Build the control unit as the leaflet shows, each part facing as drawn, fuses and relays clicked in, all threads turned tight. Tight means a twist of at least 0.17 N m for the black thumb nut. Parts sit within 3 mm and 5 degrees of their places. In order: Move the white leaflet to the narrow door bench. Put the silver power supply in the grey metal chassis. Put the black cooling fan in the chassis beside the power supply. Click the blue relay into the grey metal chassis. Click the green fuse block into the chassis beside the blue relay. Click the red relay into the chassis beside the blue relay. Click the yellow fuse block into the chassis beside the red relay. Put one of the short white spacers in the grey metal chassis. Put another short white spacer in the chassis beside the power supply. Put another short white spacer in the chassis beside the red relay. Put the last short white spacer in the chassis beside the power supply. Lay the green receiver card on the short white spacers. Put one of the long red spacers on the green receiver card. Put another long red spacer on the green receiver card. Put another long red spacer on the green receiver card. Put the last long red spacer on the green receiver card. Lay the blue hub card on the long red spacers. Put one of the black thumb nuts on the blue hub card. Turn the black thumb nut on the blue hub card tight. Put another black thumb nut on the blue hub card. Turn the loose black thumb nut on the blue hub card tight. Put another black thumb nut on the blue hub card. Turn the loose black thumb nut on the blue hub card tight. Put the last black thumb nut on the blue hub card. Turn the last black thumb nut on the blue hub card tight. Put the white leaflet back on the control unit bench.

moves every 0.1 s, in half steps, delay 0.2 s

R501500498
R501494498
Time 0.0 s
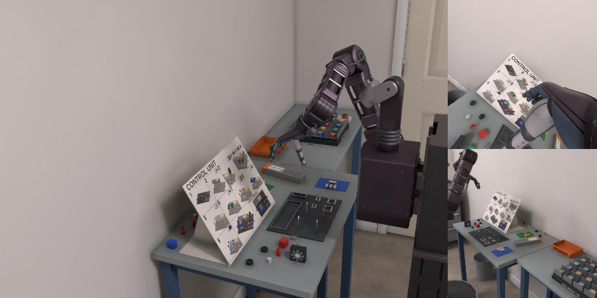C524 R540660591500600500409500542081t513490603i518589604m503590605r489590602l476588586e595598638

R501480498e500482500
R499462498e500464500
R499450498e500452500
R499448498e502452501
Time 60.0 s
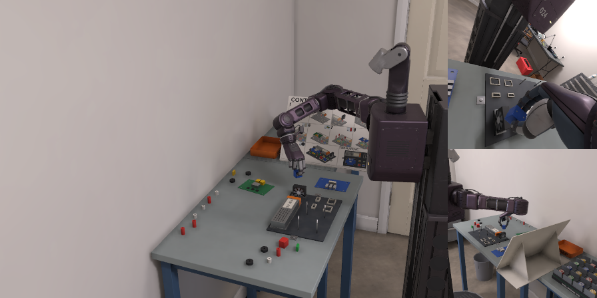C524 R560715678500600500536500407018t513522604i520553606m505553606r491535547l482535543e604660733

hold
R518504488500492500500
R537510477500480500500
R566520462500458500500e496500499
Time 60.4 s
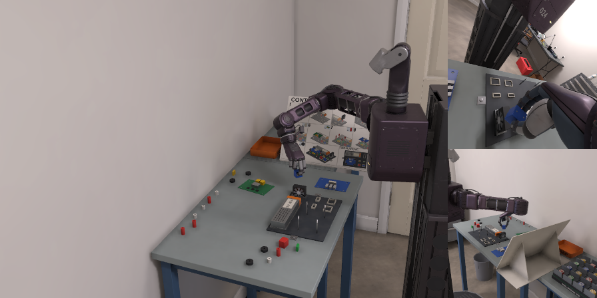C524 R561715678500600500536500407018t513522604i520553606m505553606r491535547l482535543e604660733

R588528450500438500500e477488492
R599534442500426500500e462490486
R596538443500424500500e448494478
R584542452500436500500e447506473
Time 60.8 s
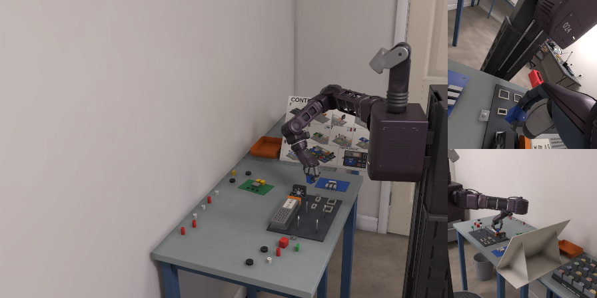C524 R575720671500600500564500423018t513522604i520553606m505553606r491535547l482535543e603659732

R566544464500452500500e455518473
R539542478501472498500e468524479
R517536490
R503522497500496500500
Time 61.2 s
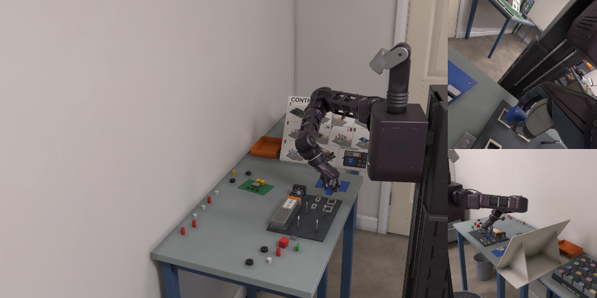C524 R590728662499600500589501454018t513522604i520553606m505553606r491535547l482535543e593660727

hold
hold
hold
hold
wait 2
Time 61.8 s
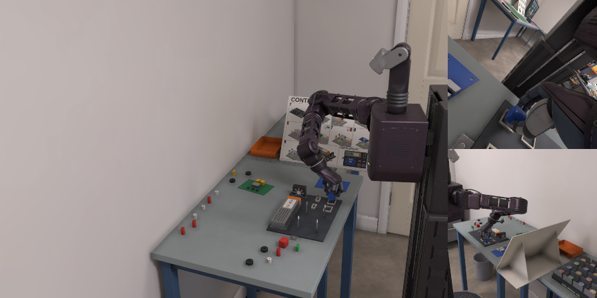C524 R591732662500600500590500457018t513522604i520553606m505553606r491535547l482535543e591663725

R501502498
R499504498499500498500
R499508498497498497500
R499512496497496497500
R501512496
R501510498
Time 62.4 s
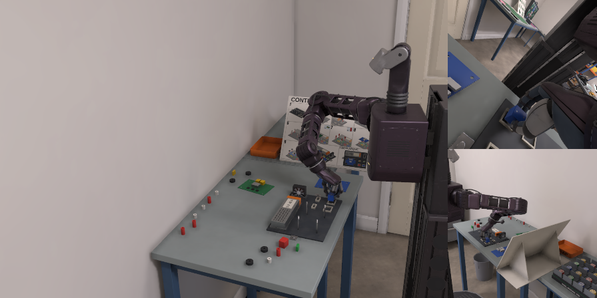C524 R591733662501600499591499458018t513522604i520553606m505553606r491535547l482535543e591664725

R501508498
R501506498
R501504498
hold
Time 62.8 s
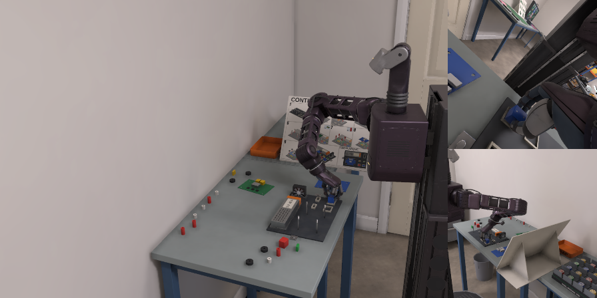C524 R591735662501600498591498459018t513522604i520553606m505553606r491535547l482535543e590665725

hold
hold
Rt502519494i499490496m499490495r500501501l500500501
R501500498t504533486i498482493m499483491r500500501
R501508498t506542477i496478490m499478488
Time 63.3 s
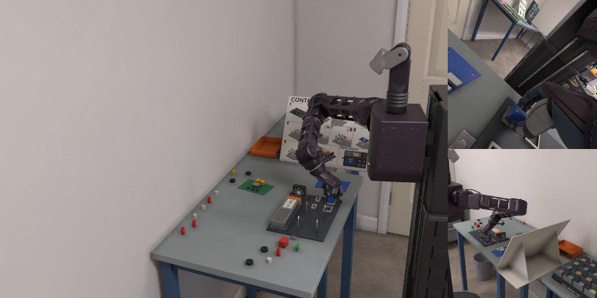C524 R591736662501600498591498459018t513522604i520553606m505553606r491535547l482535543e590666725

R501516498t506542476i496479490
R500520500m498478488r500501499l500500499
R500524500
R499526498t506542475i497478490
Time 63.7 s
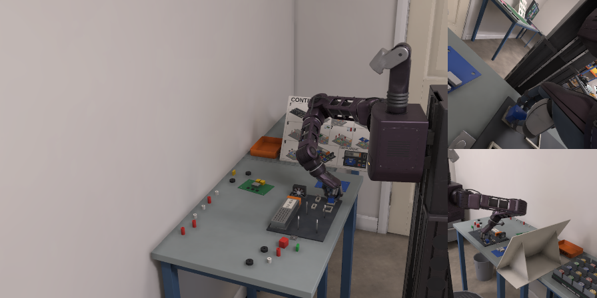C524 R591736662501600498591498459015t513524604i521551605m505552605r491535548l481535544e590666724

R499528498
R499528498
R499526498
R498514499
R498502499
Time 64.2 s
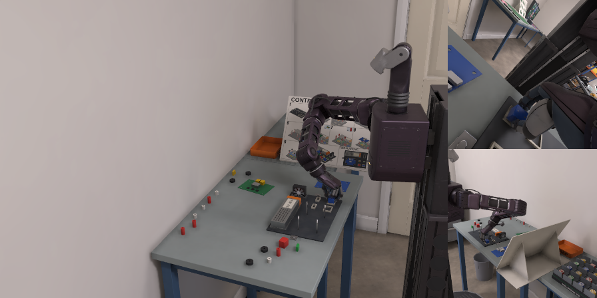C524 R591737662501600498591498459015t512523604i519551605m506551604r491536547l481535543e590667724

R499496498
R499490498
hold
hold
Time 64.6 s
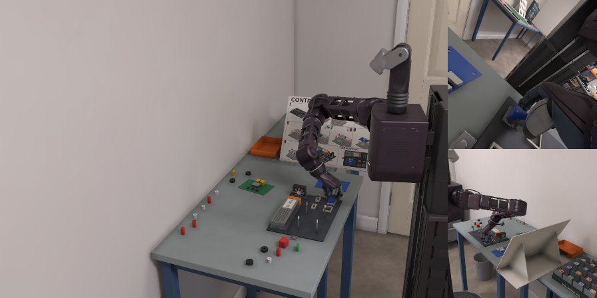C524 R591737662501600498591498459015t512524604i519552605m506552605r491536547l481535543e590667725

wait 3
R501500498
hold
R501498498
hold
R501500498
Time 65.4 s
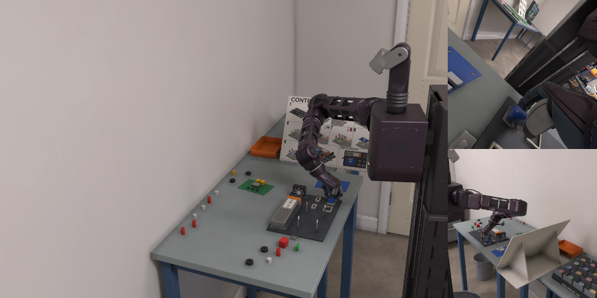C524 R591736662502600498591498459015t512524604i519552605m506552605r491536547l481535543e590666725

Rt506541476i497477489m498477486
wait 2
R501498498t504531486i497483493m499483491
R499494498t501510497i499495498m500495498
R499492498t500499500i500501500m499501500
Rt499497500i500503500m499503500
Rt499495500i499505500m499505500
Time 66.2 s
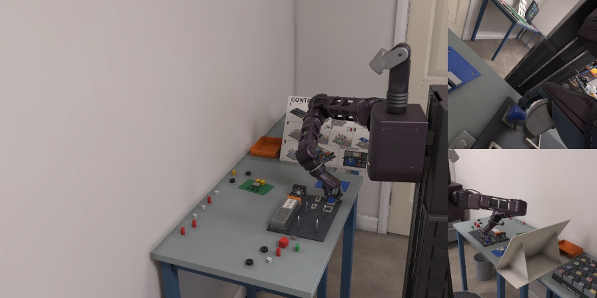C524 R591736662502600498591498459017t513523604i520553605m507553606r491536547l481535543e590666725

Rt500492500i500510500m499510499r500500503l500500501
Rt500495500i500507500m499508500l501498504
Rt500498500m500504500r500497504l501499503
Rt500501500r500498505l501499505
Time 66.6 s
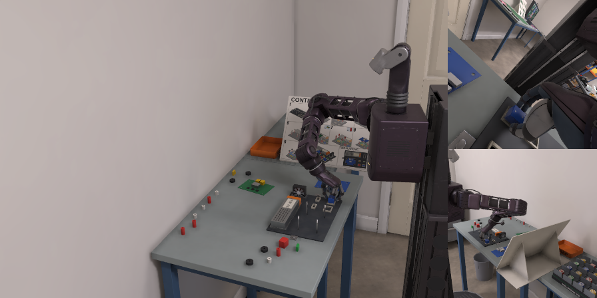C524 R590735662501600498591498459032t513516604i520561606m506561605r491536549l481535543e590666725

Rm500499500r500500503
Rr500501503l500499503
Rr500500502l500500501
R501496498l500500501
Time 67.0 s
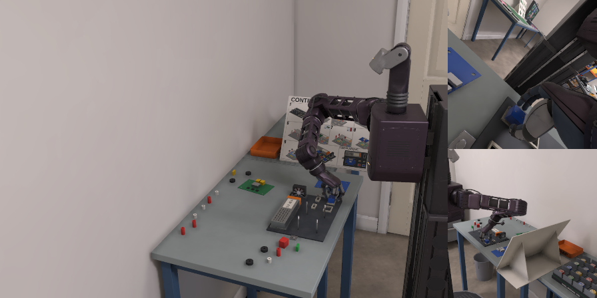C524 R590735662501600498591498459034t513516604i520562605m506562605r491534554l482533549e590666725

R501480498
R498460493
R485436473e471456484
R467424445e444446464
R447436413502498501500e416454437
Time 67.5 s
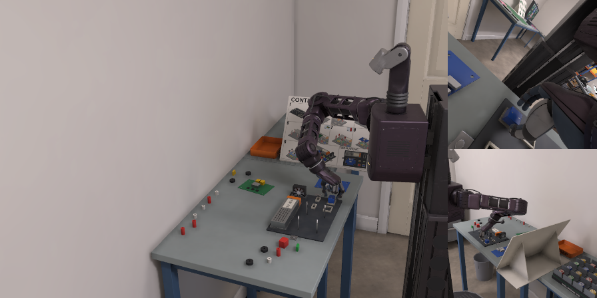C524 R590732661501600498591498459033t513516604i520562605m506562605r491534555l482533550e590664725

R436464393e406482412
R430486383500498500500e409500400
R429494381500498500500e419506393
R431500382e430510385
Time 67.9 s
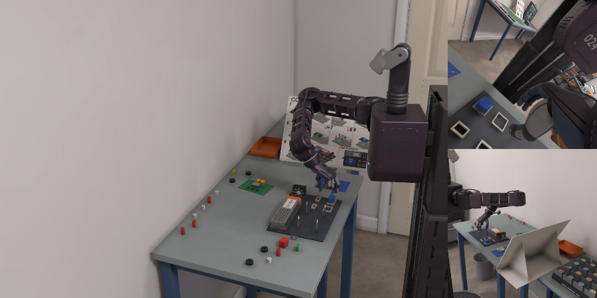C524 R581720647501600499591499460033t513516604i520563605m506562605r491534555l482533550e576656713

R429500381499498502500
R429502381
R429502381499498502500e462510373
R430508383e472510368
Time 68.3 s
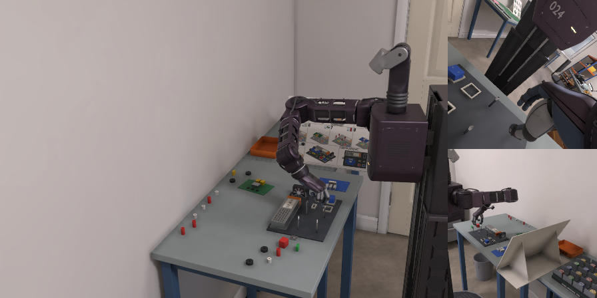C524 R567719624501600500592499461033t513516604i520563605m506562605r491534555l482533550e561658691

R433514390501498504500e485528372
R444526408
R459536431
R476540460499500502500
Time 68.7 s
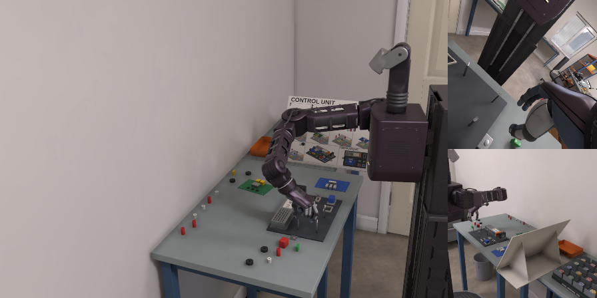C524 R554720601501600500593499462033t513516604i520563605m506562605r491534555l482533550e555661665

R488538482
R495524495
hold
hold
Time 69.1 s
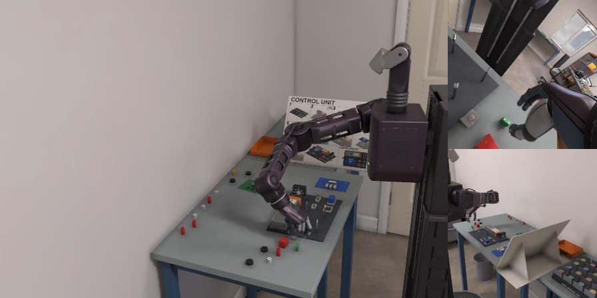C524 R548727591501600500593499463033t513516604i520563605m506562605r491534555l482533550e557668652

hold
hold
R502500501
R501500502
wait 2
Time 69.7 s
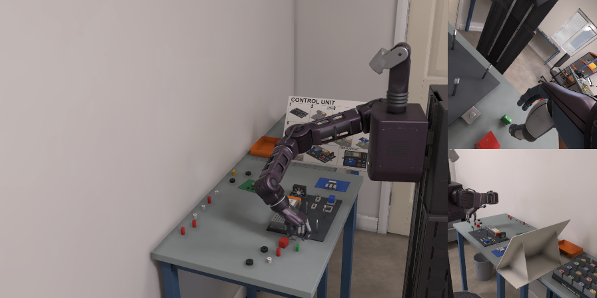C524 R547728591500600500593500462033t513516604i520563605m506562605r491534555l482533550e557669651

R502500501
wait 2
R502510499t500504500i500495500m500495500
R504522499
R505536497t500504500i500495500
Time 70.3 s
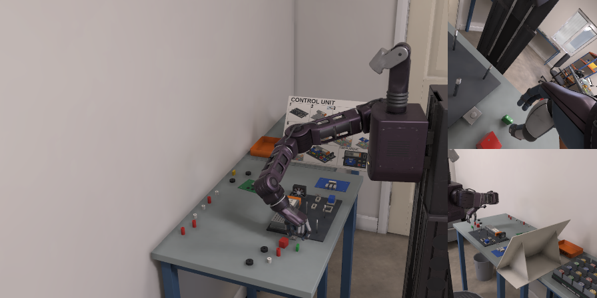C524 R547729591500600500593500462033t513516604i520563605m506562605r491534555l482533550e557669652

R502542499t500504499m500497499
R502538499t501517496i499492498m499492497r500500498l501500498
R502526501t500504499i499497499m500497499r500499500l501500500
R502514499t501512497i499493498m500494498r500500498l500500499
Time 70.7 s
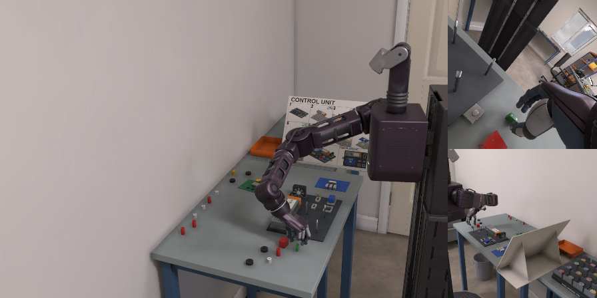C524 R548735591500600500593500462023t513521604i520557605m505557605r491534555l482533550e558673650

Rt499492502i500504501m500504502r500500501l500500501
hold
hold
Rt500496501
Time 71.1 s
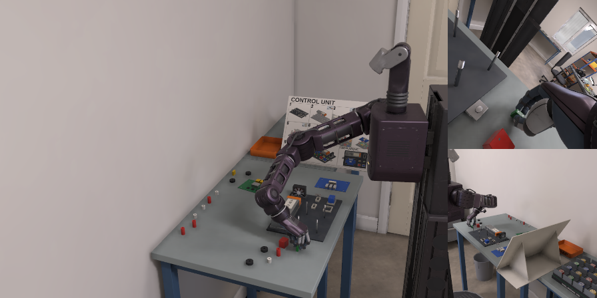C524 R548738591500600500593500462008t513531602i519551604m505552604r492534554l482533549e559675649

Rt500505500i500496500m500495500
hold
Rt500505500i500496500m500495500
Rt500504500i500496500m500495500
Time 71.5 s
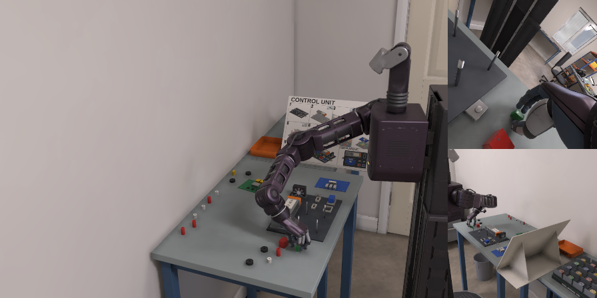C524 R548738591500600500593500463019t512523604i520555605m505555605r492534555l482533550e559675649

Ri500496500m500495500
Rt500503500i500495500m500495500
Rt500504500i500495500m500494499
Rt501500500i500498500m500499499
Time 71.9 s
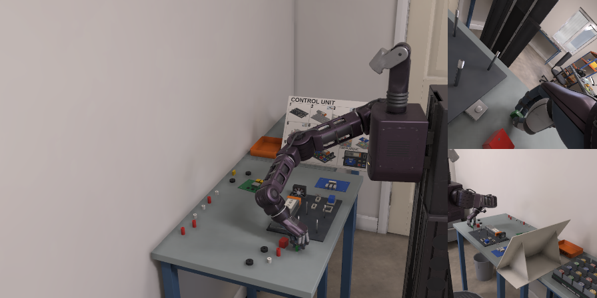C524 R548738591500600500593500462007t513529604i520550605m505548606r492534555l482533550e559675649

Rt501505498i500499499m500498498
Rt501509497i499498499m500497498r500500497l500500498
R502490501l501500498
R502474501i499496499m500496499e492478506
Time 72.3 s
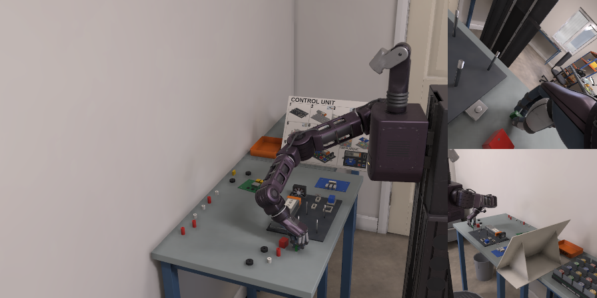C524 R548738591500600500593500462006t513529605i520548606m505546605r492534555l482533550e559675650

R506448510t500507498r500500498l501500498
R512420526500502500500r500500498
R523412554r500500498l500500498
R534428582500502500500e492440604
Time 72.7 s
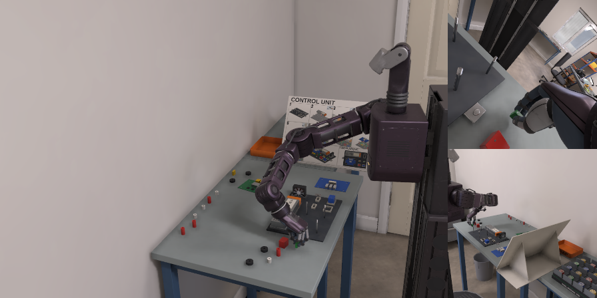C524 R548734592500600500593500463004t513530604i519548606m506546606r492534552l483533548e558671651

R544454603501502498500r500501498l500501498e501424610
R549478615501504498500e513428618
R552492620e527456619
R552500622501502498500
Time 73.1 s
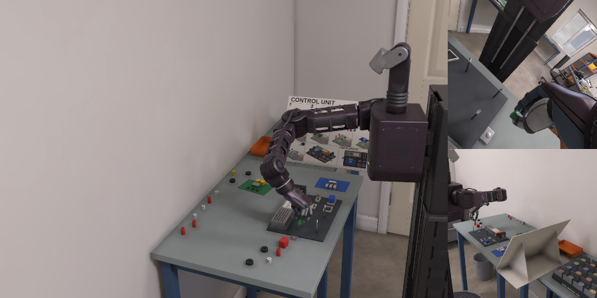C524 R554719606499600500592501461004t513530604i519548606m506546606r492534550l482533545e556659671

R552502622501502498500r500501499l500501499
R552502622
R552502620502502499500
R550504619502502499500e576482600
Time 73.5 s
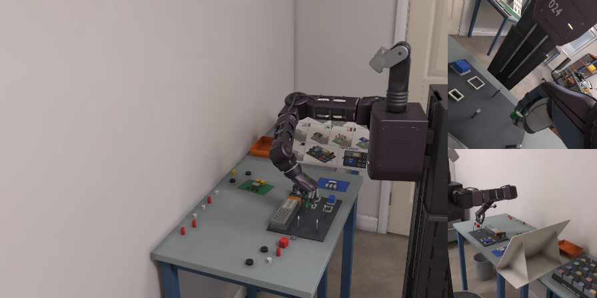C524 R563718630499600499591500459004t513530604i519548606m506546606r492535549l482534544e563653695

R549512617502504499500e580484588
R547524608e584498581
R538540587e570516563
R525554561e542526536
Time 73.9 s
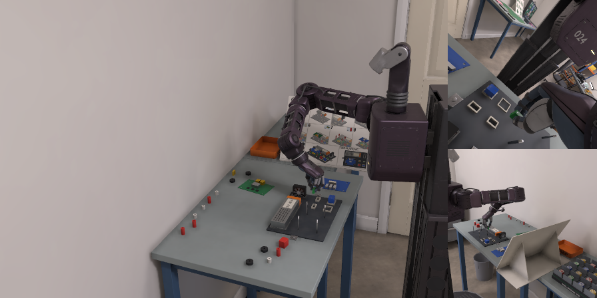C524 R573719654500600500590500457004t513530604i519548606m506546606r492535548l482535544e577650715

R514554533e519528514
R505546512e503522503
R502530501
R501514498
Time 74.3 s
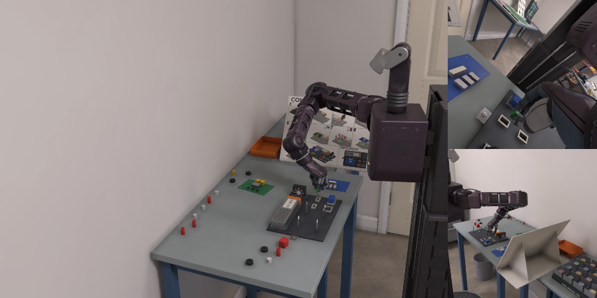C524 R579728667500600500590500457004t513530604i519548606m506546606r492535548l482535544e587655724

hold
hold
hold
hold
hold
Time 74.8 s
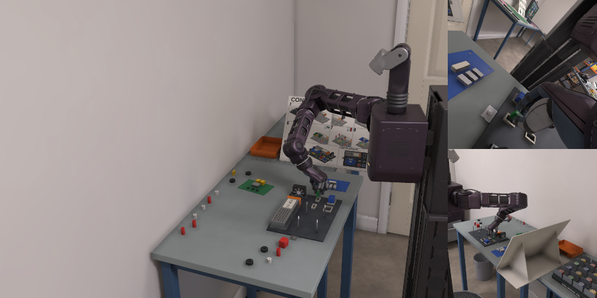C524 R579732668500600500590500457004t513530604i519548606m506546606r492535548l482535544e587657723

R499498496
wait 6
R501502498498498499500
R501504498499496498500
R500506500498492493500
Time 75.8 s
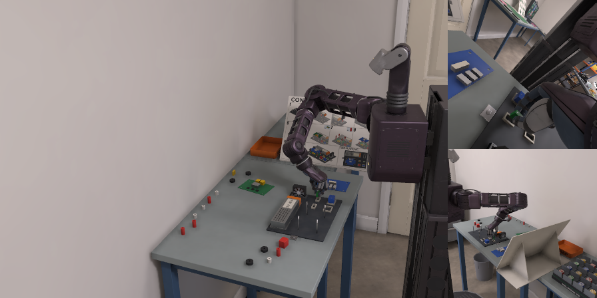C524 R579732668500600500590500457004t513530604i519548606m506546606r492535548l482535544e586657723

R500508500498488491500
R501512498498488493500
R501514498499492496500
R501512498
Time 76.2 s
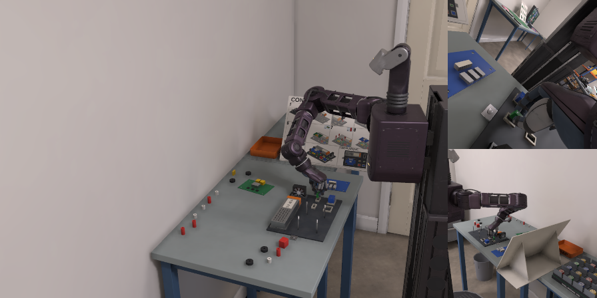C524 R579733668504600499592496462004t513530604i519548606m506546606r492535548l482535544e585658722

R500508500
R501504498
hold
hold
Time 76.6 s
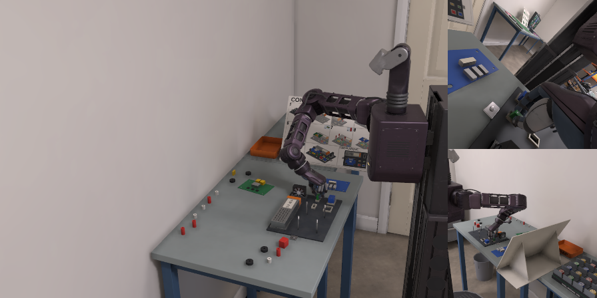C524 R579736668506600499593494465004t513530604i519548606m506546606r492535548l482535544e583660721

hold
Rt500517494i499492497m499491495r500500501l500499501
R501500498t503530484i497485492m498484490
R501508498t506540473i496479488m498479485r499500500
R501518498m498479486r500500499l500501499
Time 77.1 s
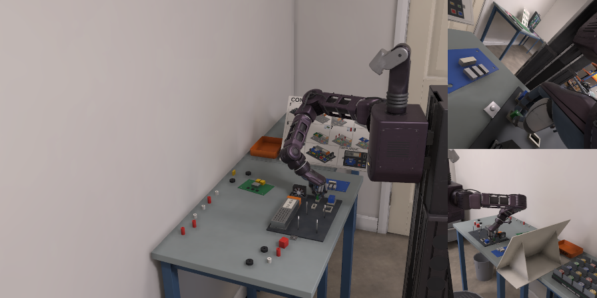C524 R579736668506600499593494465004t513531604i520547606m505546606r492535548l482535544e583660721

R501520498t506538474i498479488r500501498
R502522499i497479489
R502526499t506538473
R501528498
